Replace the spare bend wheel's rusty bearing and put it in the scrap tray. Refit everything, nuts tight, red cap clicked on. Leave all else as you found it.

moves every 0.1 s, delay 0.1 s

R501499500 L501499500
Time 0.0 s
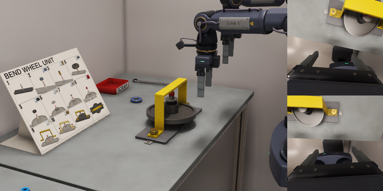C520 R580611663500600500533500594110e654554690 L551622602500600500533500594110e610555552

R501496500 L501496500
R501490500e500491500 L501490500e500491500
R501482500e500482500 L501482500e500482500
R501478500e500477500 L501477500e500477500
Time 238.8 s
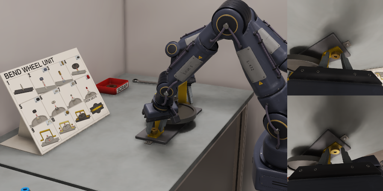C520 R543663678522588459588501548038e600576685 L508663611479589541412501452038e561553553

R501499500500469499500 L500498499500469501500
R501500500500487499500 L500498500500487501500
hold
hold
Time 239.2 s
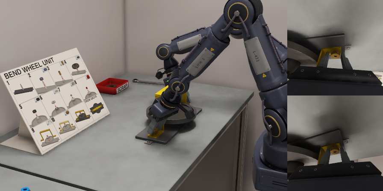C520 R543662678536588469564500577029e593581682 L508662611464588531435500424035e572550568

hold
hold
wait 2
R501500499500519501500e510496509 L502500501499518499500e483504479
R501500498500537501500 L502500501500537500500e468508458
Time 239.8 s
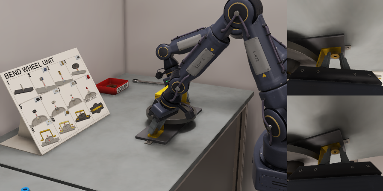C520 R543662678536588469565500576028e593581682 L508662611464588530435500424029e572550568

R501500498500546500500 L503500501500547500500
R500500498499553500500 L503500501500554500500
R500500498499559500500 L503500501500560500500
R500500498500560500500 L503500501501561500500
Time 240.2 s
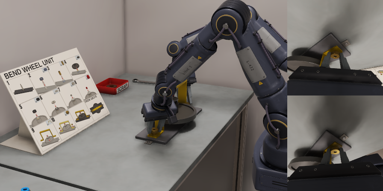C520 R543662678515588456594500533028e604574686 L508663611484589543406500466029e559555552

R499500499500561500500 L503500501501562500500
R499500499500560500500 L503500501501561500500
R499500500500560500500 L502500500501561500500
R499500500500559500500 L502500500501561500500
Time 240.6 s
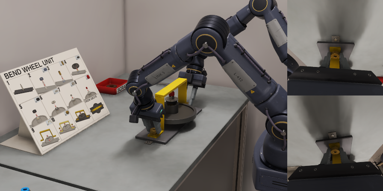C520 R542663678471588463579500438028e617561682 L509663611528589536421500561029e545566552

R500500500500557500500 L502500500501559500500
R500500500500552500500 L501500499501553500500
R500500500500546500510 L501500499501547500510
R500499500500533500500 L501500499500533500509
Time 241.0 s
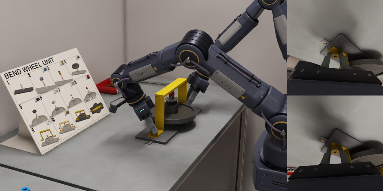C520 R542663678453588497507500400028e619551666 L509663611546589503492500600029e537578563

R500499500500516500500 L500500500500516500500
R500500499500492500500 L501500500500493500500
R499500500500471500500 L501500501500472500500
R500498500500458500500e515510552 L501499501500459501500
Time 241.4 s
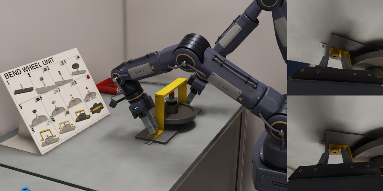C520 R542663678454588508483500401038e616550655 L509663611546588492517500599038e536580567

R501497499500449500500 L501499501500450501500
R501498498500442500500 L500499500500442500500
R501499499500439501500 L500499500501440500500
R501499499499438501500 L499499500501439500500
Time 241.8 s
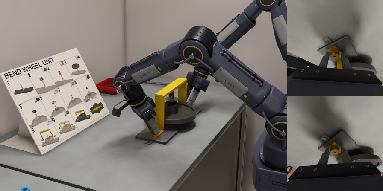C520 R542663678457589481540500408038e620556675 L509663611542589518459500591038e540572557

R502499499499438500500 L499498500500439500500
R502500499500440500500 L499499501500440500500
R502500499500439500500 L500499500500440500500
R502500499500441500500 L500499499500441500500
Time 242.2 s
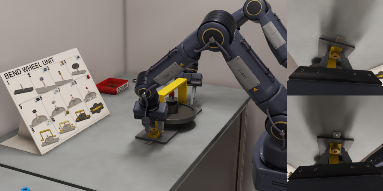C520 R542663678493588454599500486038e609568685 L508663612507588546401500514038e552559550

R502499499500445500500 L499499499500445501500
R502499500500452500500 L499500499499451501500
R502499500500459500481 L500499499499459500482
R501500500500477500500 L500498500500477501500
